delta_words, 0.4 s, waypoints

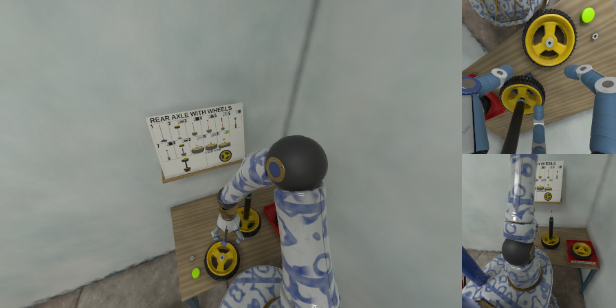R -8 711 333, 1 100 -1, -77 1 63, 80, tips 0 -48 147, 41 24 146, -42 24 147. Base. Camera 1572, 0 63 78, 100 0 0

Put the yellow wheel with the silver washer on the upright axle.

R left 35 down 150 near 27 tipaway 1 cw 1 open 1t500500500i500500501m501500501 B500500500
